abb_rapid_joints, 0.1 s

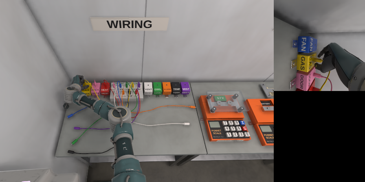R joints 70 -5 -90 54 14 -56 25, 720 140 64, 53 -46 -71, 70 71 6, 13, tips 15 27 124, 15 66 125, 7 43 73, -10 40 64, -22 39 59. Torso joints 687. Base. Camera 114 -176 910, 54 -2 -84, -2 -100 1
MoveAbsJ [69.8,-5.0,-89.8,53.9,14.3,-56.5,24.6], vmax, fine, tool0;
g_MoveTo 12.6;
Set_thumb [14.7,26.9,124.1];
Set_index [15.5,66.4,125.3];
Set_middle [6.6,42.5,72.8];
Set_ring [-9.9,40.1,63.7];
Set_little [-21.5,38.9,58.7];
Set_torso [687.4];
Set_base [0.0,0.0,0.0];

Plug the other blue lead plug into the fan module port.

MoveAbsJ [70.2,-4.9,-89.4,56.0,14.5,-58.5,24.6], vmax, fine, tool0;
g_MoveTo 12.5;
Set_thumb [14.3,26.9,124.1];
Set_index [15.4,66.3,125.3];
Set_middle [6.5,43.6,74.0];
Set_ring [-9.9,40.2,65.7];
Set_little [-21.5,38.9,59.7];
Set_base [-0.1,-0.1,0.0];
